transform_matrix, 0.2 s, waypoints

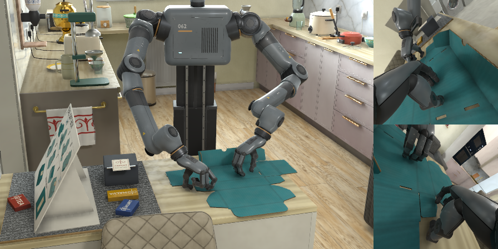R 654 -25 883, 15 5 -99, 39 91 10, 28, tips 18 16 107, 27 77 109, 6 44 75, -13 40 67. L 525 156 900, 6 1 -100, -37 93 -1, 36, tips 17 -21 123, 26 -74 125, 6 -73 124, -15 -73 121. Base. Camera 2188 -128 1686, -94 4 -34, 4 100 0
right matrix: -0.908 0.390 0.151 0.654 0.401 0.915 0.048 -0.025 -0.119 0.104 -0.987 0.883; gripper: 0.028; thumb: 0.018 0.016 0.107; index: 0.027 0.077 0.109; middle: 0.006 0.044 0.075; ring: -0.013 0.040 0.067
left matrix: -0.928 -0.367 0.064 0.525 -0.367 0.930 0.014 0.156 -0.065 -0.011 -0.998 0.900; gripper: 0.036; thumb: 0.017 -0.021 0.123; index: 0.026 -0.074 0.125; middle: 0.006 -0.073 0.124; ring: -0.015 -0.073 0.121
base: 0.000 0.000 0.000

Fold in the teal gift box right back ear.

right matrix: -0.909 0.389 0.148 0.653 0.399 0.916 0.047 -0.009 -0.117 0.102 -0.988 0.875; gripper: 0.029; thumb: 0.017 0.015 0.108
left matrix: -0.929 -0.367 0.051 0.523 -0.366 0.930 0.038 0.156 -0.061 0.017 -0.998 0.884; gripper: 0.043; index: 0.027 -0.087 0.125; middle: 0.006 -0.072 0.125; ring: -0.015 -0.074 0.121
